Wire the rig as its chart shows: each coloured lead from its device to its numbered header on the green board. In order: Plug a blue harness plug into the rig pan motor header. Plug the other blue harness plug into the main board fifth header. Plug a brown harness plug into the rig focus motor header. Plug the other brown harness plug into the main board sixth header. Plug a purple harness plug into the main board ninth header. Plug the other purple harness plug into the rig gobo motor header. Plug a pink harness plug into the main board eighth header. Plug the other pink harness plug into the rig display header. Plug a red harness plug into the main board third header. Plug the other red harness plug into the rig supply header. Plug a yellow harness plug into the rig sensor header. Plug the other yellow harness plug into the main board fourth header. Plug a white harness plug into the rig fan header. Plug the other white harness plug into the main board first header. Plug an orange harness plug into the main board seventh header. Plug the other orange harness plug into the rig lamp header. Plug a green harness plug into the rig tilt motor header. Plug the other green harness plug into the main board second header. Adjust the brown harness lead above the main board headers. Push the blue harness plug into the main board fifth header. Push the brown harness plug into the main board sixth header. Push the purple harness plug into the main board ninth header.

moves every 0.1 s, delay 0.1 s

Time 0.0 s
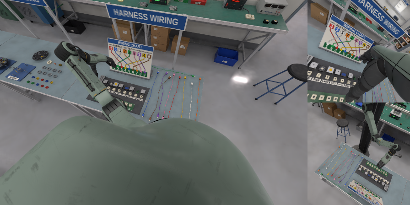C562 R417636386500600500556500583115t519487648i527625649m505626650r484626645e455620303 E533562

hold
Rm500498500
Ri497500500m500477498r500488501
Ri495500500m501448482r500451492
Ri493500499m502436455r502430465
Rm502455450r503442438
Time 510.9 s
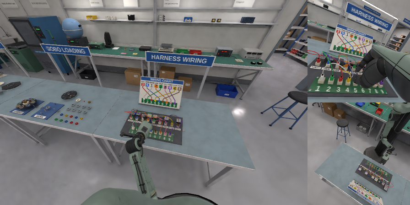C541 R485673370489589545552467579007t519537648i521574650m508552590r486548580e508666244 E546542

R526505517490489508500
R526507516491488508500
R526513516493486509500
R526520516494485510500
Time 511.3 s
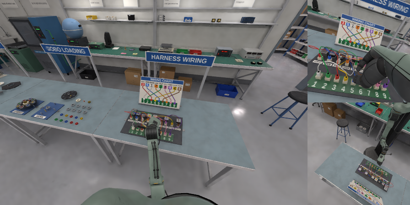C541 R496675377471592526541488590007t519537648i521574650m508552590r486548580e510664255 E546542

R519522511496490508500
R508521504
R500516500
hold
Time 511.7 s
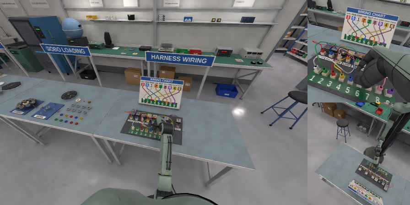C541 R503684381458590515528497596007t519537648i521574650m508552590r486548580e514663261 E546542

hold
hold
R499505501
R497510501t500502500i500498500
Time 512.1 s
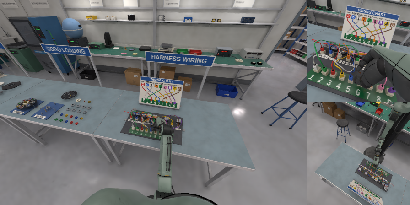C541 R503686381458590515528497596007t519537648i521574650m508552590r486548580e514663260 E546542

R496512501t501509498i501492498m500500498r500500498
R496512502500500499500t500501500i500499500m499500500r501500500
R496512503t501507498i501493498m500500498r500500498
R496511503t500497501i500504501m500500501r500500501
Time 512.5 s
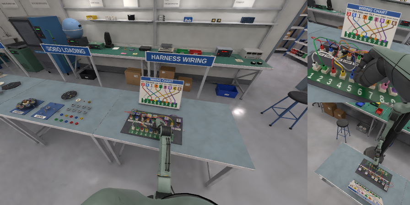C541 R502691382459590515528497596000t520543648i522569649m508552589r487548579e514663260 E546542

R497511502
R497511501501501500500i499505501
R497511501
R497510502
